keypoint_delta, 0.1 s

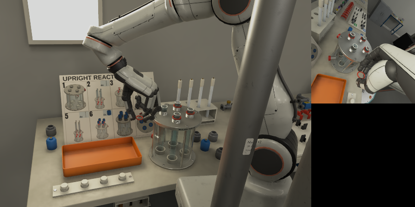R -28 424 800, -2 100 0, 100 2 6, 22, tips 21 44 176, 33 87 178, 9 88 177, -14 59 86, -31 57 78. Base. Camera 642, 3 42 91, 100 -7 0

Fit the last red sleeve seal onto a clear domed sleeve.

R532472526507500501498499500t500501500i500499500m500499500r500500500l501500501 B500500500
